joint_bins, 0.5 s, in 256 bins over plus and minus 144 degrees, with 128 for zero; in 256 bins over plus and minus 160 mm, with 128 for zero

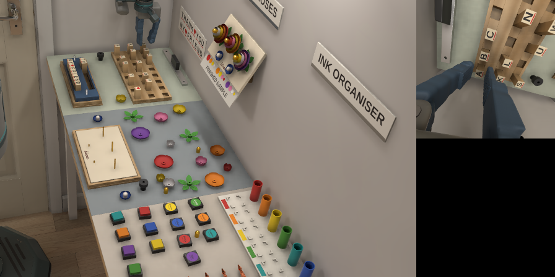R joints -9 66 58 2 54 -66, 747 127 921, 2 4 -100, -96 28 0, 26. Torso joints 301. Base. Camera -222 -1349 1886, 54 57 -62, 79 -60 13

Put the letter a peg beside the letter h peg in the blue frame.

128 129 127 129 127 128 73 128 128 128 128
